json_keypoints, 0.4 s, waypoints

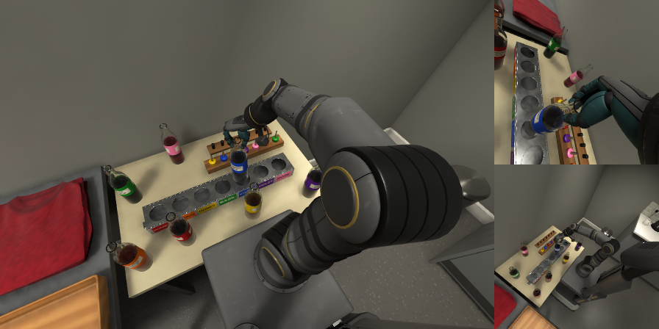R 382 -14 250, 1 0 -100, 73 68 1, 18, tips 12 20 104, 19 50 106, 4 51 105. Base. Camera 4 128 733, 51 -24 -83, -43 -90 0
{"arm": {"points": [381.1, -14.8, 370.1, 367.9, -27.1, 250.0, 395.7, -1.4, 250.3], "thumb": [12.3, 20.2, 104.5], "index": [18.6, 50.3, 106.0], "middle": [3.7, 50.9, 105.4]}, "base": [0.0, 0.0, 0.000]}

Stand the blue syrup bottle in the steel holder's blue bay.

{"arm": {"points": [375.3, -26.3, 363.1, 367.5, -35.0, 243.1, 383.8, -18.8, 243.1], "thumb": [15.3, 38.2, 99.5], "index": [17.0, 37.7, 101.5], "middle": [3.2, 46.1, 103.5]}, "base": [-0.1, 0.1, 0.000]}
